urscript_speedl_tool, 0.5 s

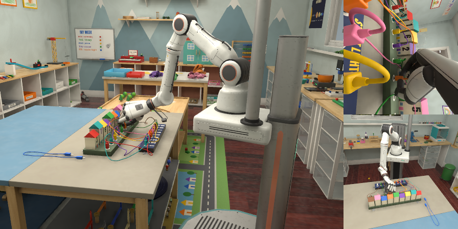R -270 533 1594, -57 70 43, -73 -19 -66, 0, tips 24 52 154, 26 80 156, 9 64 90, -14 60 80, -31 59 72. Base. Camera 1338, 0 28 96, 100 -2 0

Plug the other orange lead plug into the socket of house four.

speedl(in_tool([0.015, -0.005, 0.015, -0.01, 0.00, -0.01]), a=5)
rq_move(255)
set_thumb([0.000, 0.000, 0.000])
set_index([0.000, 0.000, 0.000])
set_middle([0.000, 0.000, 0.000])
set_ring([0.000, 0.000, 0.000])
set_little([0.000, 0.000, 0.000])
set_base([0.000, 0.000, 0.000])
